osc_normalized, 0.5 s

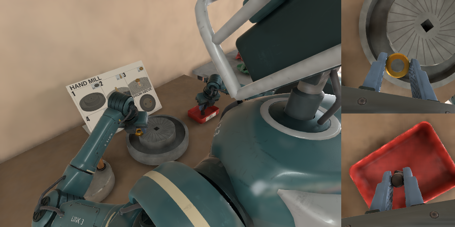R 521 -347 54, 40 -13 -91, -31 -95 0, 17. L 490 59 153, 32 -31 -90, -69 -72 0, 34. Base. Camera -28 276 624, 65 -48 -59, -62 -78 -6

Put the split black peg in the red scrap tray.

[0.002, -0.001, -0.023, 0.000, 0.000, 0.000, 0.21, 0.000, 0.000, 0.000, 0.000, 0.000, 0.000, 1.00, 0.000, 0.000, 0.000]
